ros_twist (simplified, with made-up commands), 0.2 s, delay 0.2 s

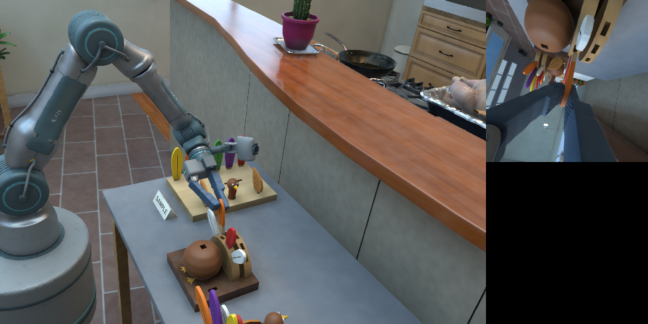R 298 -431 202, -49 -75 -44, 84 -55 1, 7. Base. Camera -542 -868 912, 78 36 -52, 47 -88 9

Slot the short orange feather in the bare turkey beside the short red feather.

twist: {linear: {x: -0.009, y: -0.012, z: -0.052}, angular: {x: -0.02, y: 0.04, z: 0.04}}
gripper: {position: 0.000}
cmd_vel: {linear: {x: 0.000, y: 0.000}, angular: {z: 0.00}}
